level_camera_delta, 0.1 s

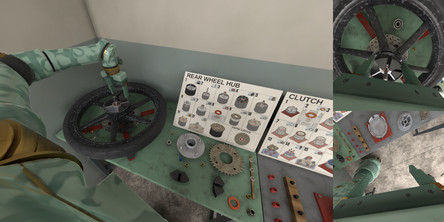R 531 191 -153, 0 100 1, 82 0 -57, 110. L -246 399 532, 0 100 0, 93 0 -38, 74. Base. Head 35 45. Camera 571, 0 71 71, 100 0 0

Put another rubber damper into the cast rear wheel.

R500500500 L501510500500502500495 B500500500 E499500
